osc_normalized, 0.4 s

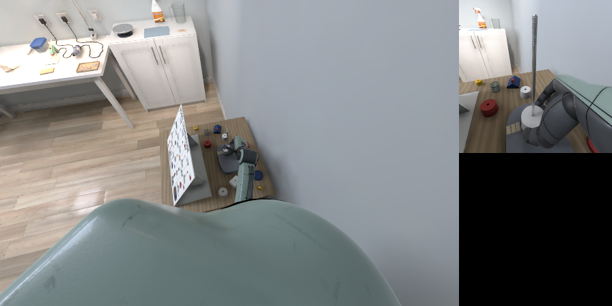R 516 348 811, -12 53 -84, 98 22 -1, 31, tips 20 21 148, 20 89 150, 8 54 75, -14 52 68. Base. Head 35 58. Camera 86 39 1609, 44 30 -85, 57 -82 0

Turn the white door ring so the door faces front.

[0.006, 0.003, 0.011, 0.004, -0.014, 0.288, 0.72, 0.000, 0.000, 0.000, 0.000, 0.000, 0.000, 0.000, 0.000, 0.000, 0.000, 0.000, 0.000, 0.000, 0.000, 0.000, 0.000, 0.000]
